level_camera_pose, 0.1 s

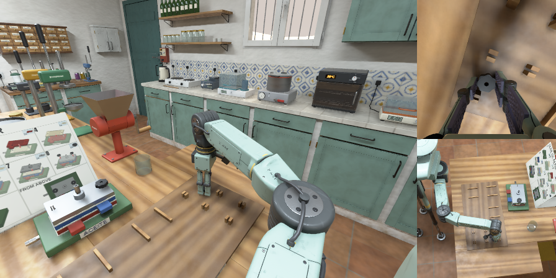R -8 457 571, 0 100 0, -30 0 -95, 36. Base. Camera 1368, 0 43 90, 100 0 0
R498614393500600500470500405036 B500500500

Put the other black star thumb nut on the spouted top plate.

R498611393500600500470500404001
